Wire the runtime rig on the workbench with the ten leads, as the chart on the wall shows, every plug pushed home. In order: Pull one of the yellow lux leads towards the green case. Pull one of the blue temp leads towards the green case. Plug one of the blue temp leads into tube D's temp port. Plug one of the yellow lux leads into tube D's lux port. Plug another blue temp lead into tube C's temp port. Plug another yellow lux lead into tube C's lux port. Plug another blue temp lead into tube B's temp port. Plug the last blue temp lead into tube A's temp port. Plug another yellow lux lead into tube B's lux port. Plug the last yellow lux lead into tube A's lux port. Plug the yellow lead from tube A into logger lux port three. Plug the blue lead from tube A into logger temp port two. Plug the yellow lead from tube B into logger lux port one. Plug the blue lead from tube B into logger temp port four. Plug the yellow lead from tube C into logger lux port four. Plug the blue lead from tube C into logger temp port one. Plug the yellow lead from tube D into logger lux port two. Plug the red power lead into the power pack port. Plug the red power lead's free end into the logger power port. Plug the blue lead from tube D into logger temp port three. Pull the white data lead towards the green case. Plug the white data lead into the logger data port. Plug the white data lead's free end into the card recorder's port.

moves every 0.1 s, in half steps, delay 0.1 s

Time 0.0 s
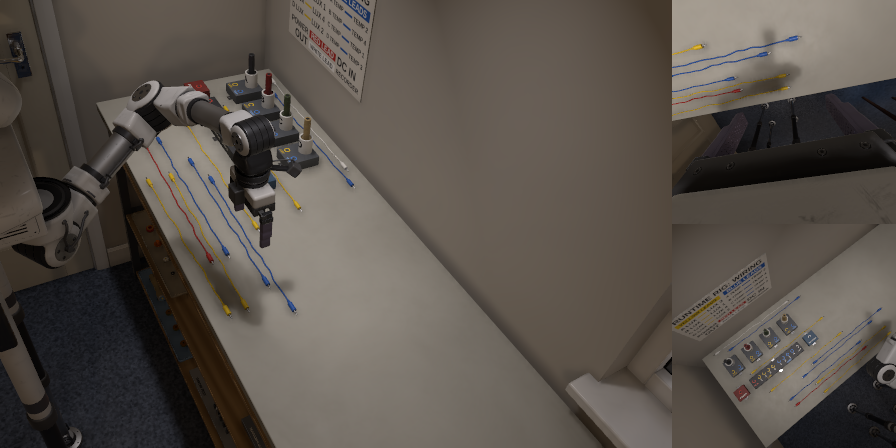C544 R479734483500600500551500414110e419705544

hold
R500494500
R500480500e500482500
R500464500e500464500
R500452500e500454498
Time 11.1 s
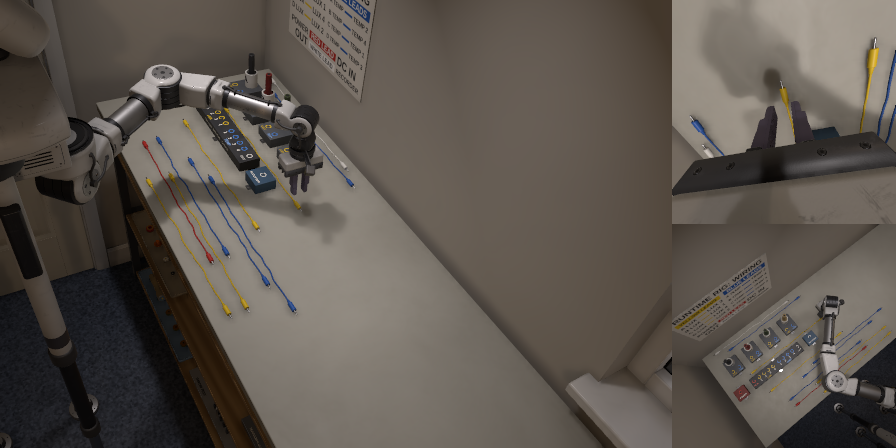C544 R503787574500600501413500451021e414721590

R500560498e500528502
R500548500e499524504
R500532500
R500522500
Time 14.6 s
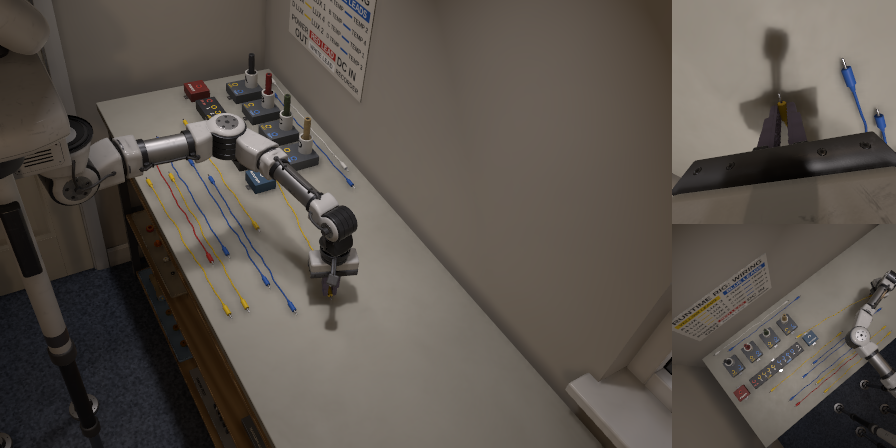C544 R525795489501600501401501484010e458727551

R502510392500510500500e535506422
R503514400500508500500e529510423
R502518411500506498500e524510430
R502520435500504498500e514514447
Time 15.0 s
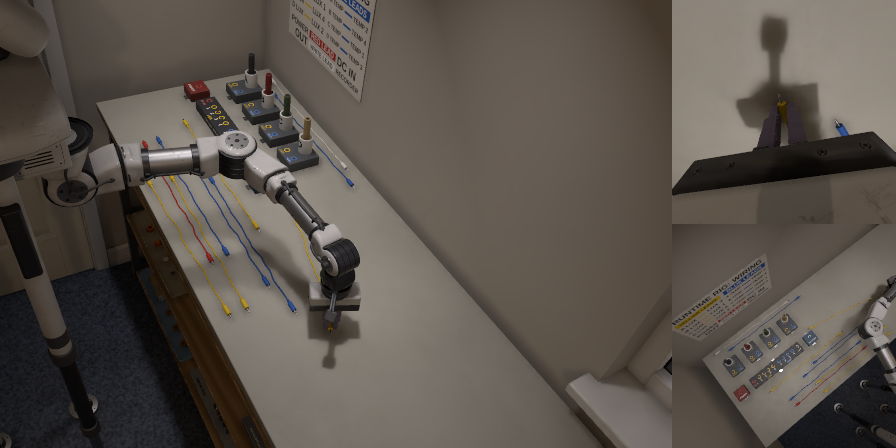C544 R525797466500600500400500492010e466728534

R500516462e509512466
R500510484
hold
R500502500
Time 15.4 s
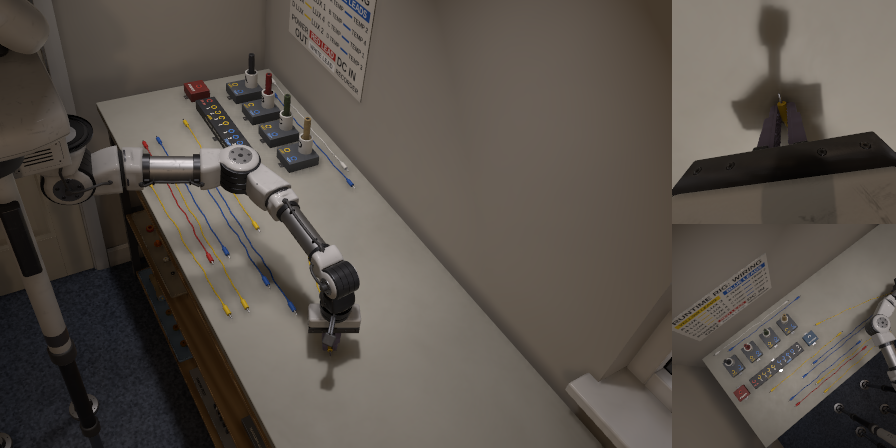C544 R525800456501600500400501494010e468730526

hold
R500498500500500500511
hold
R500500500
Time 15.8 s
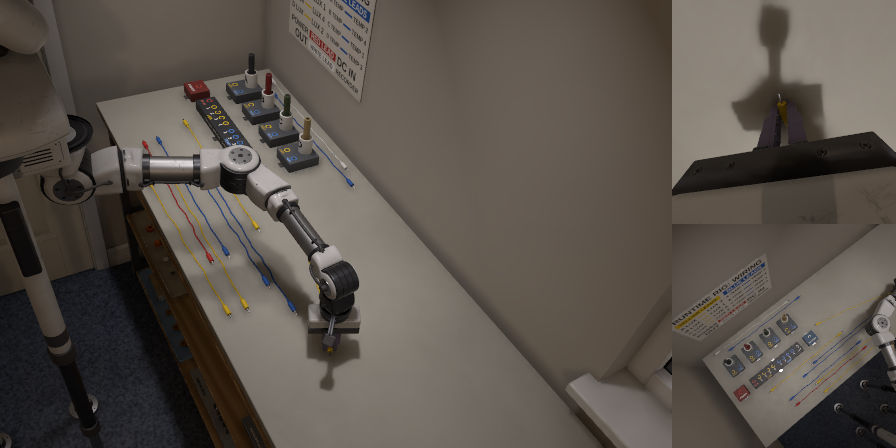C544 R525800456501600500400501494012e468730526

hold
hold
hold
R500478500
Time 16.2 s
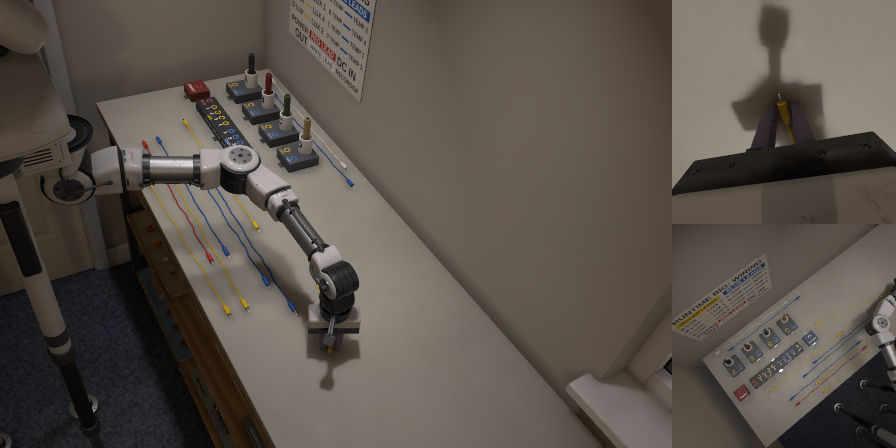C544 R525800456501600500400501494021e468730526

R500452500
R500422500
R500406500e500450500
R498410500e500450498
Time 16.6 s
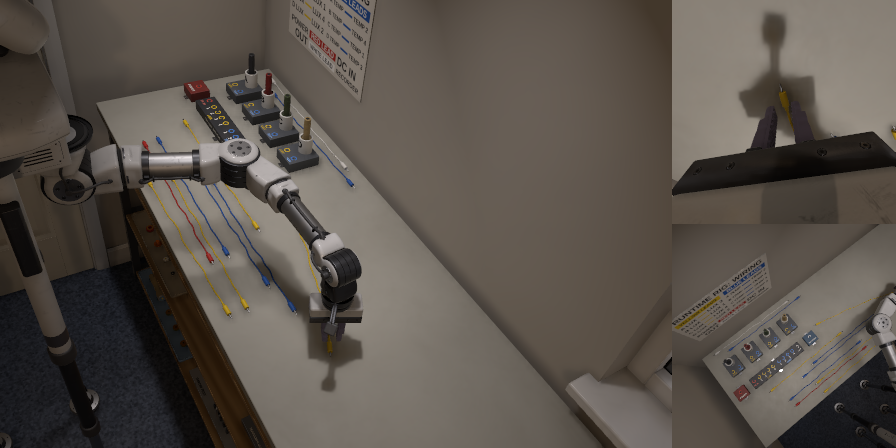C544 R525788456501600500400501494021e468726526

R498426500e498458498
R500458500e499478496
hold
hold
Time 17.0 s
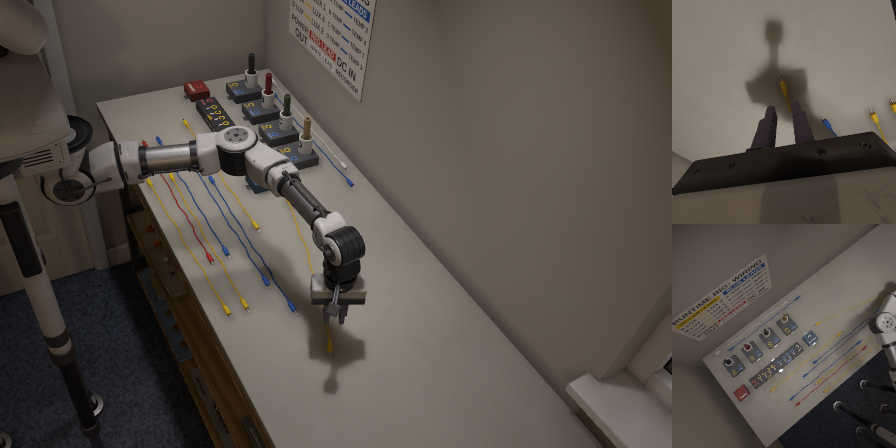C544 R525775456501600500400501494021e467717526

hold
B502499497
B509497490
B513496485
B510498489
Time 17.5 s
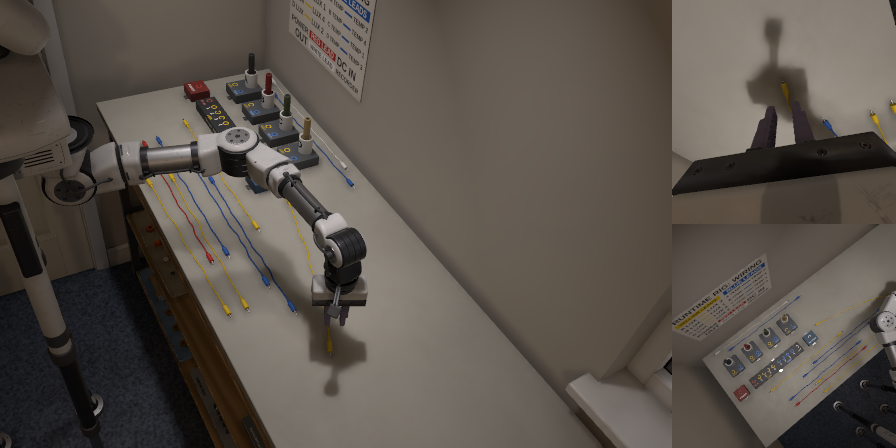C544 R526775454501600500400501495021e469718525

hold
hold
hold
hold
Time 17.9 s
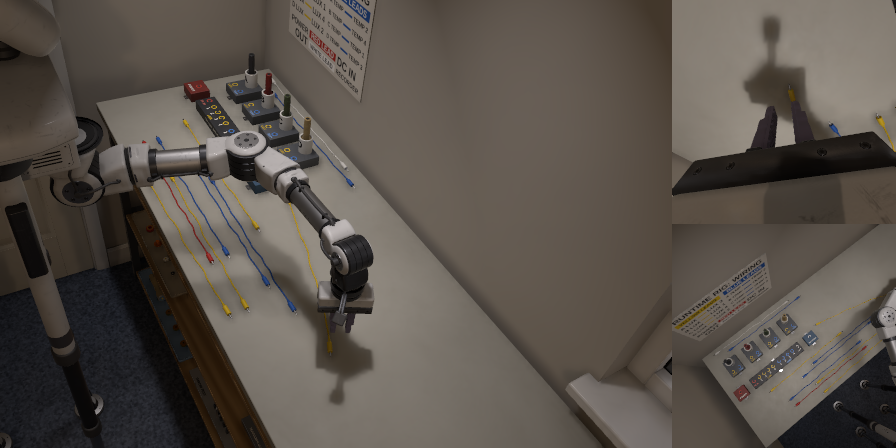C544 R528775451501600500400501497021e473718523

hold
hold
R500500524
R504502550500498498500
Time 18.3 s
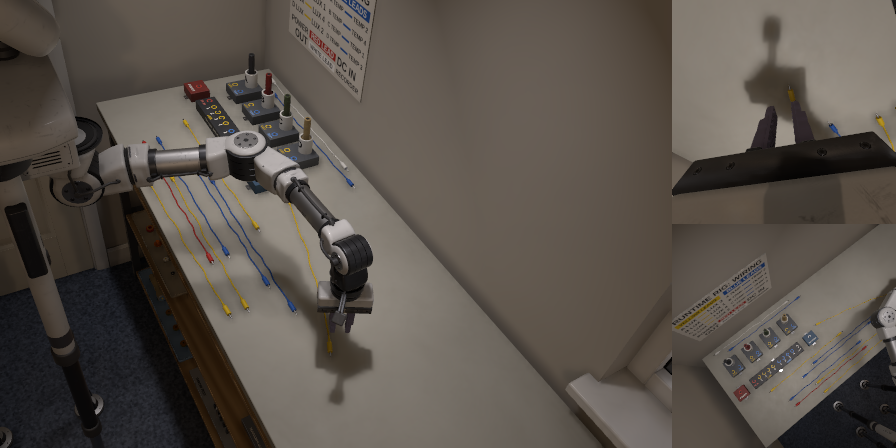C544 R528775451501600500400501497021e473718523

R506500578500494498500
R505500596499492496500e477496576
R504502605501492496500e470494581
R504502607501490496500e467492576
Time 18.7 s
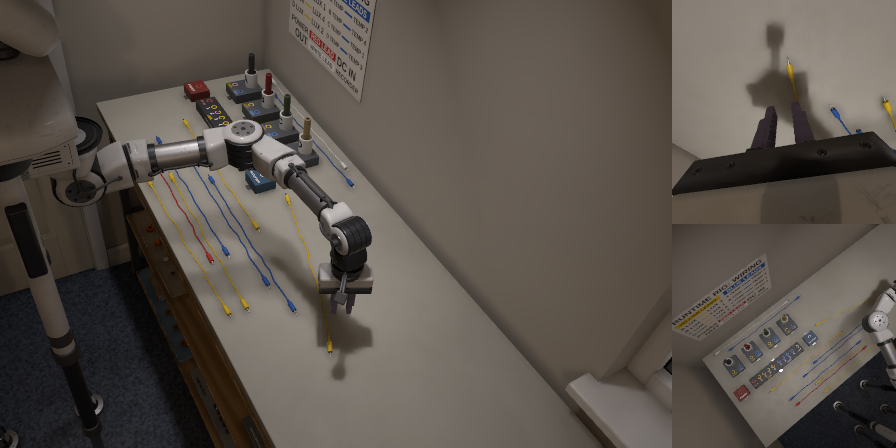C544 R530775467503600500400503494021e469718536

R506502606501490496500
R507500608501490496500
R507500608501488494500
R504502607501488494500e457496563
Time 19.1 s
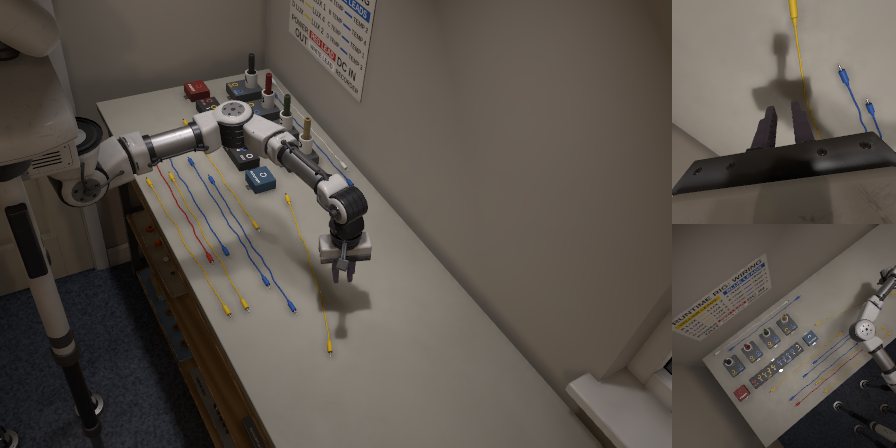C544 R531775490506600501401507486021e461717552

R504504607501488494500e460494555
R506504606501488494500e459498551
R507502608503486493500e457504549
R507502608503486493500e456500545
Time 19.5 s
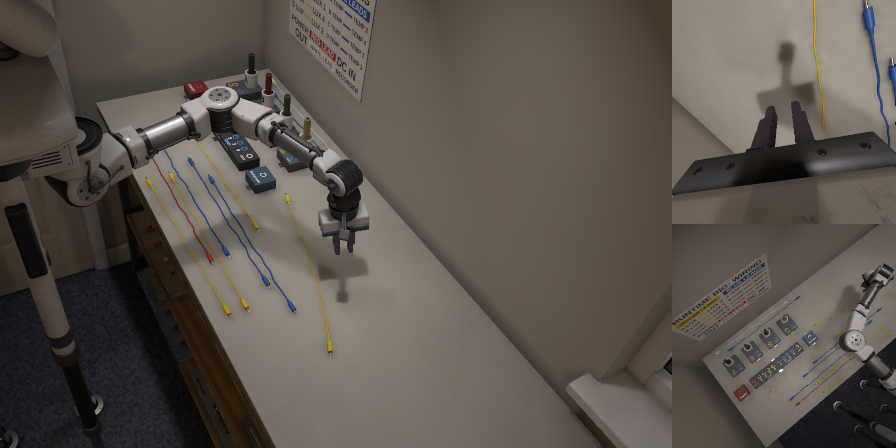C544 R532776513511599502403511477021e452717565

R506504606503488493500e461500538
R506504606503488493500e459502537
R506504606501486494500e464506532
R505506609503486493500e464506530
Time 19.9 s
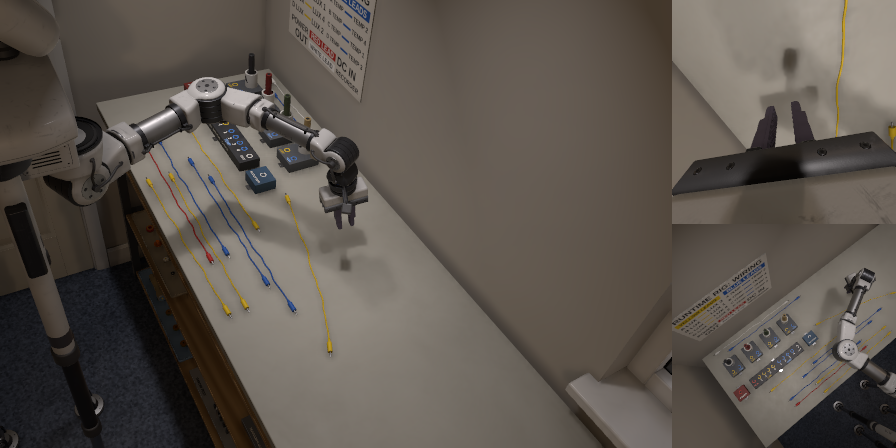C544 R534777537516599506407517468021e443717574

R505506609503488493500e469504525
R506506606503490493500
R506508606503490495500
R506510606503490495500
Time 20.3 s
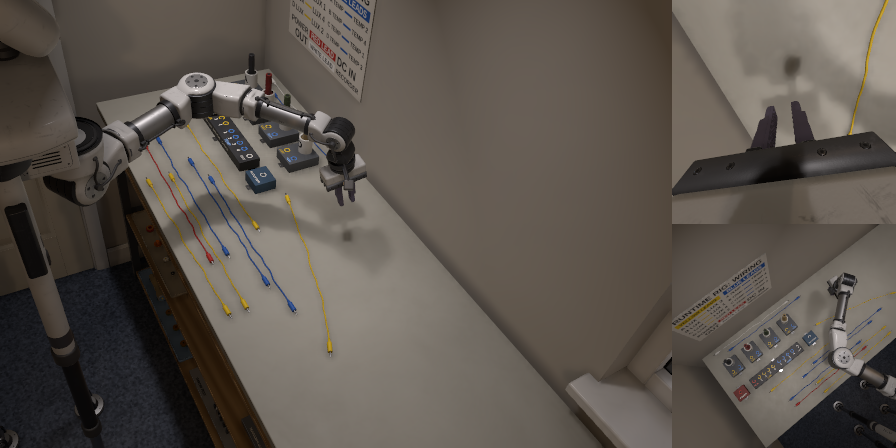C544 R535778560520598509411521460021e436719580

R506512606503490495500e485510510
R506512606501492496500e489510508
R508516604501494496500e498512502
R509522598502496498500
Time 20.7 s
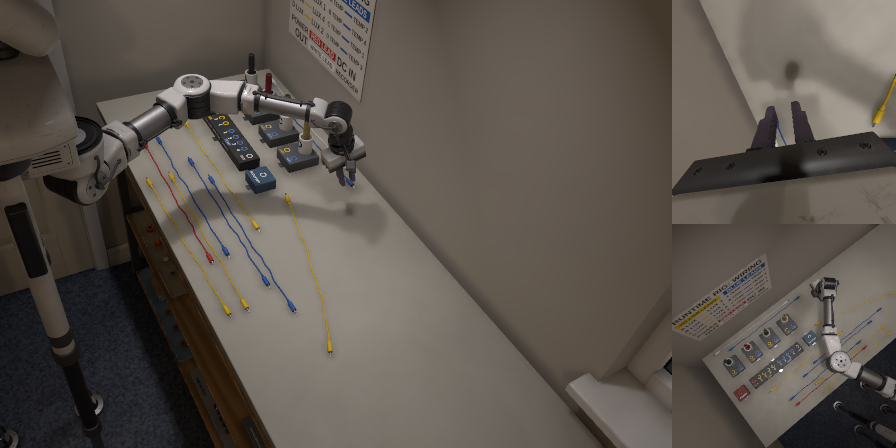C544 R537780583522597511414525454021e433722582

R508528578
R506526552502498498500
R502518524
R501504508
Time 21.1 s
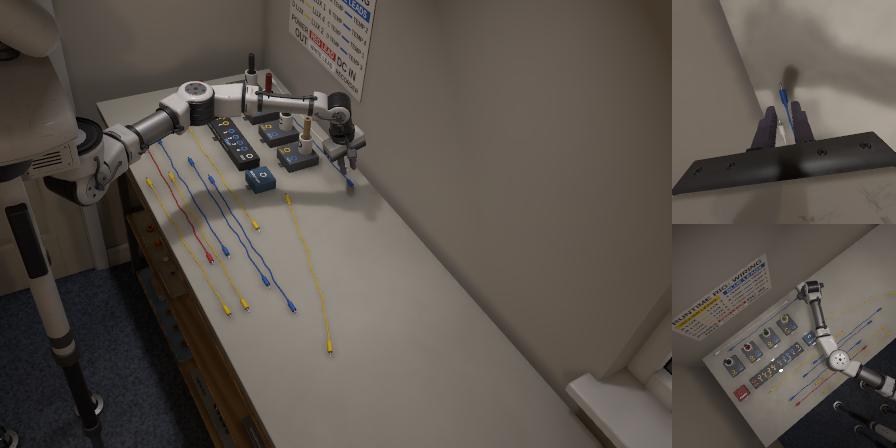C544 R538786600523597512416526453021e435726581

hold
hold
hold
hold
R510528502
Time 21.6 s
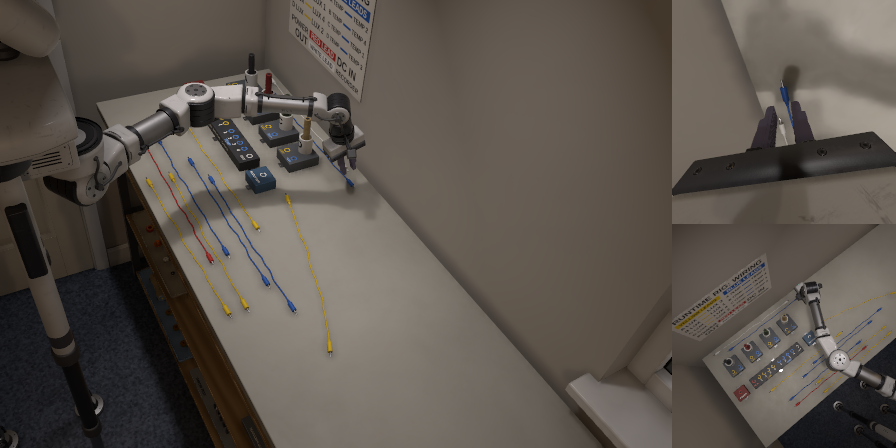C544 R538787601523596513416526452021e435726581

R517554507
R517560505
R511546504
R506532501e509512491
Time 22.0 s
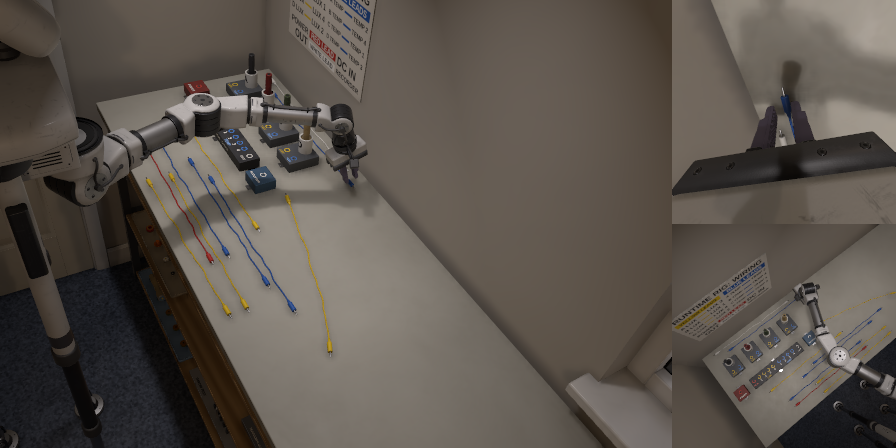C544 R541797603523597513416526452021e439732578

R502522502e505506495
Re504502499
R500508500
hold
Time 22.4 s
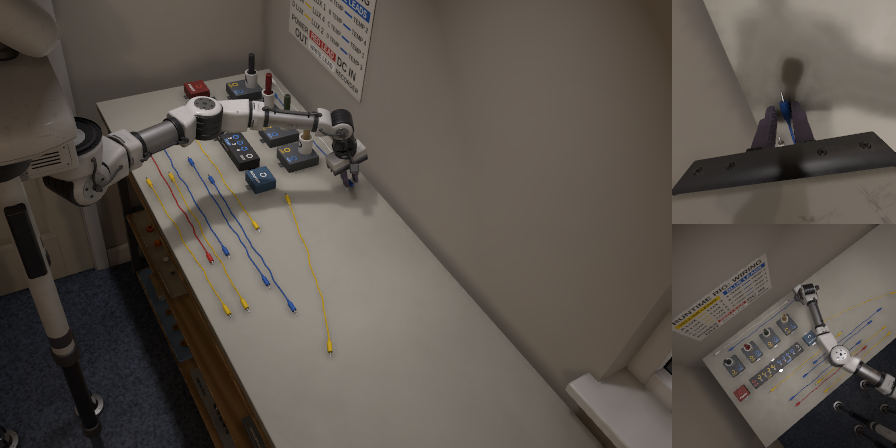C544 R542800603523596513416527453021e440733577

hold
R500508500500500500479
hold
hold
hold
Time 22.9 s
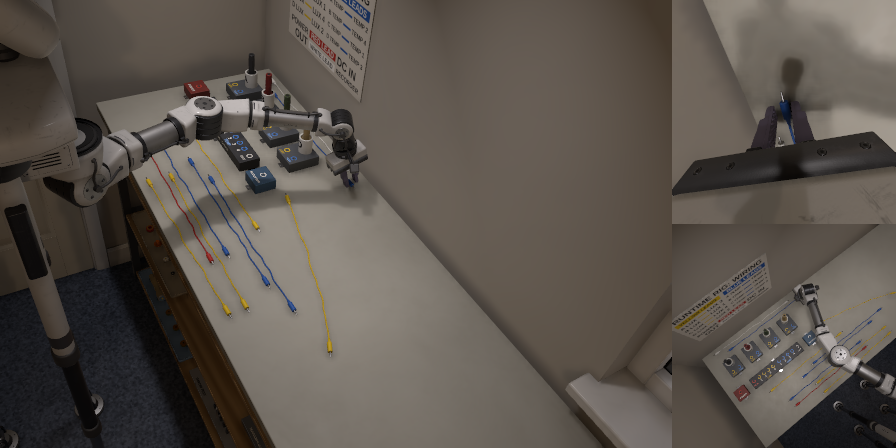C544 R542800603523597513416526452018e440733577

R502506500500500500500
hold
hold
hold
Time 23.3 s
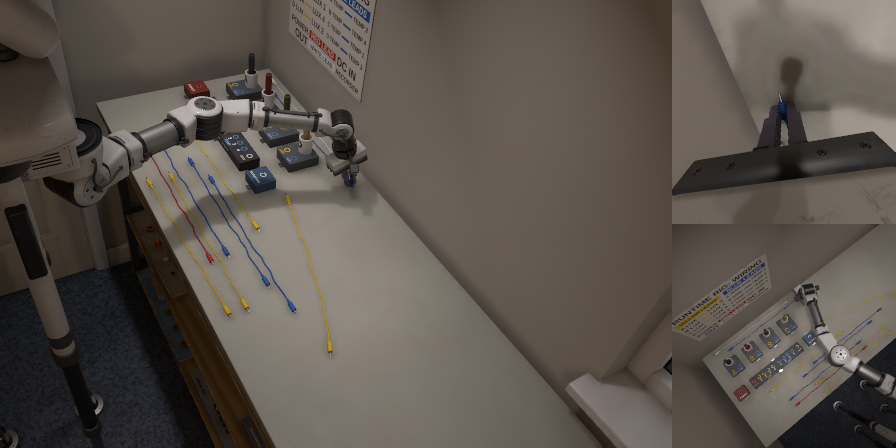C544 R541800603522597513416526452010e440733577

R502504502
hold
R497498496
R492486487
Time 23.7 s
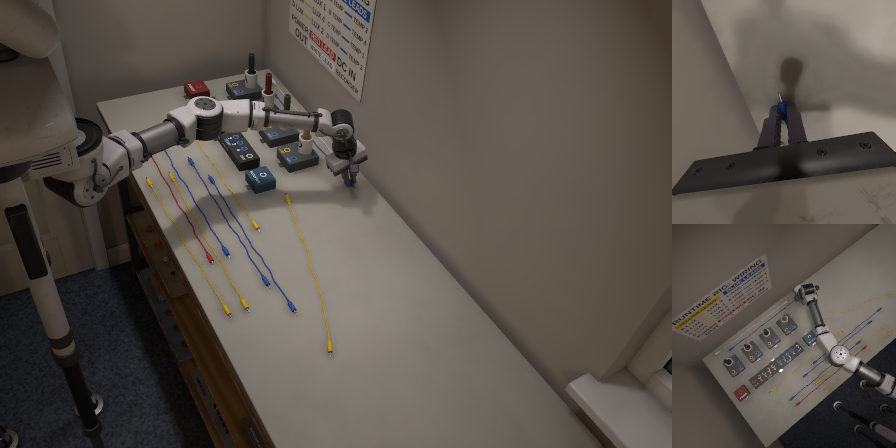C544 R542800603522597513416526452010e440733577

R491476465
R496474434498502502500
R504482406497506505500
R510490393495510509500e524486484
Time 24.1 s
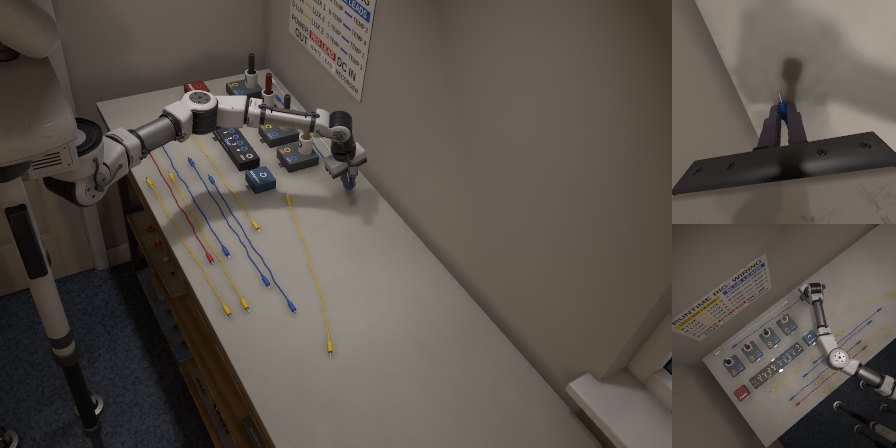C544 R540796592522597512415525453010e437731579

R511496389492514515500e536486472
R511498387491518518500e547492462
R509498389493520519500
R509496389493518519500
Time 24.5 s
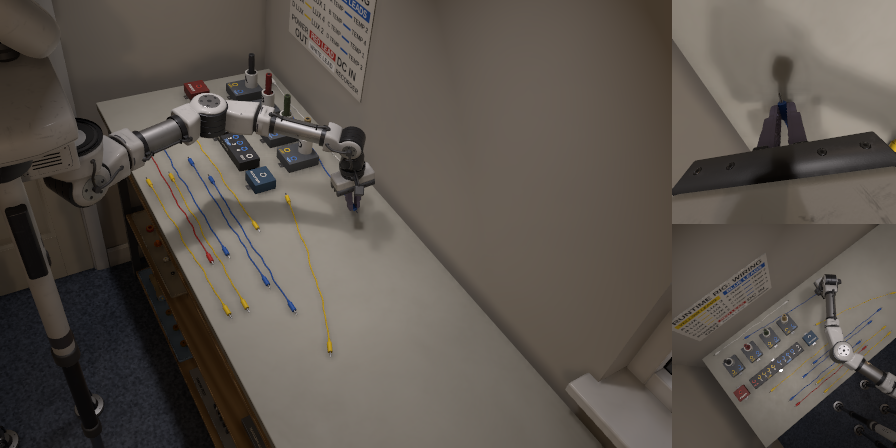C544 R542794568513599505408514462010e444729574

R509502387493516517500
R509500389494514513500e547498450
R509500389497510509500e539494453
R507498390499504504500e532500459
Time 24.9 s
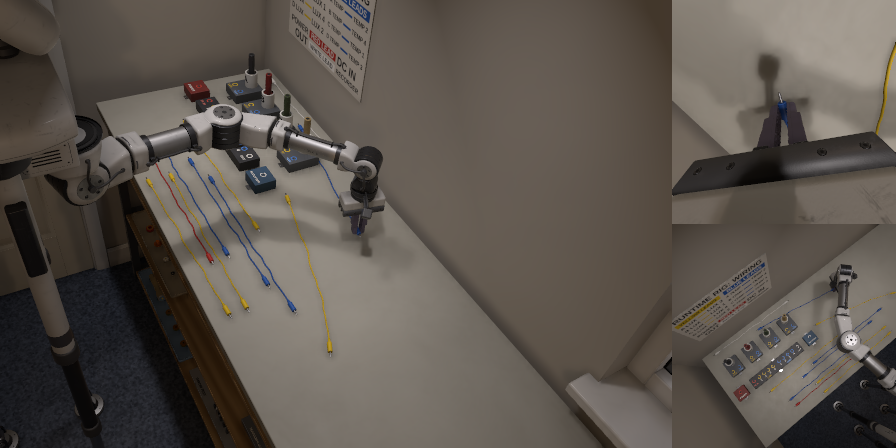C544 R544794544501600500404501473010e454729564

R507502390e530502459
R507502390e530500457
R507502390e529500453
R507504390e530500447
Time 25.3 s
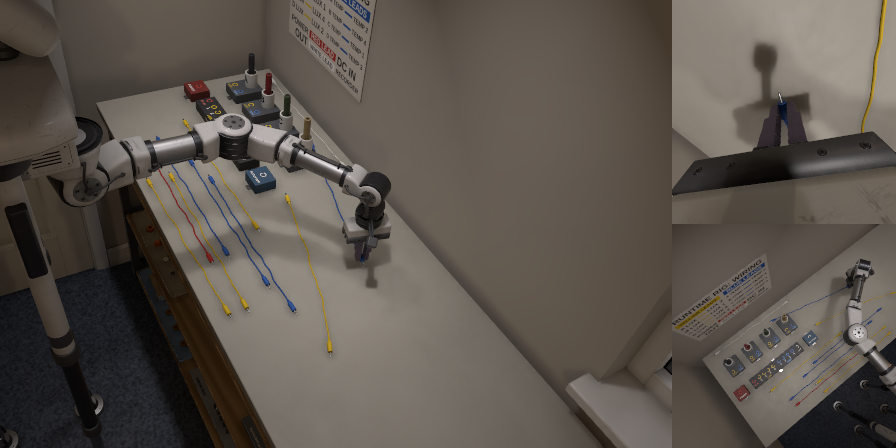C544 R546795520500600500404500474010e461729554

R508506392
R508508392
R508512396
R507516404
